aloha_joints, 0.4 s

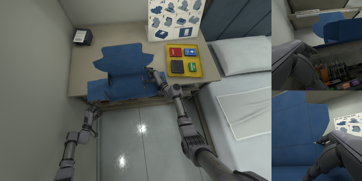R joints 11 7 75 101 -32 -52, 603 -131 843, 46 76 -45, 82 -17 55, 66, tips 17 -6 124, 26 107 124, 5 44 74, -11 40 66, -27 37 60. L joints -4 17 55 155 -53 -124, 448 224 732, 69 -53 -49, -60 -4 -80, 71, tips 15 12 123, 26 -104 125, 5 -44 74, -11 -40 66, -27 -37 60. Torso joints 489. Base. Head -9 69. Camera 216 -8 1576, 36 -5 -93, -15 -99 0
[-0.063, 0.300, 0.967, 2.703, -0.931, -2.158, 0.74, 0.015, 0.012, 0.123, 0.026, -0.104, 0.125, 0.005, -0.044, 0.074, -0.011, -0.040, 0.066, -0.027, -0.037, 0.060, 0.184, 0.117, 1.301, 1.767, -0.567, -0.908, 0.69, 0.017, -0.006, 0.124, 0.026, 0.107, 0.124, 0.005, 0.044, 0.074, -0.011, 0.040, 0.066, -0.027, 0.037, 0.060, 0.489, 0.000, 0.000, 0.000, -0.150, 1.200]

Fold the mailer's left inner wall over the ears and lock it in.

[-0.020, 0.294, 0.934, 2.679, -0.924, -2.143, 0.74, 0.015, 0.012, 0.124, 0.026, -0.105, 0.125, 0.005, -0.043, 0.075, -0.011, -0.040, 0.066, -0.027, -0.037, 0.060, 0.187, 0.126, 1.278, 1.830, -0.580, -1.002, 0.78, 0.001, -0.014, 0.119, 0.027, 0.113, 0.120, 0.005, 0.044, 0.074, -0.011, 0.040, 0.066, -0.026, 0.037, 0.060, 0.488, 0.000, 0.000, 0.000, -0.149, 1.200]
